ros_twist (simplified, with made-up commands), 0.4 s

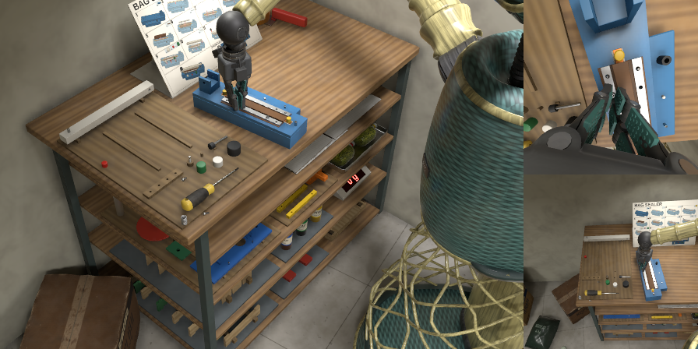R 647 -385 81, -2 5 -100, -91 -41 0, 7. Base. Camera 601 1130 1276, -1 -71 -70, -100 1 0

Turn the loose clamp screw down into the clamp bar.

twist: {linear: {x: 0.014, y: -0.001, z: 0.000}, angular: {x: 0.00, y: -0.01, z: -1.97}}
gripper: {position: 0.000}
cmd_vel: {linear: {x: 0.000, y: 0.000}, angular: {z: 0.000}}
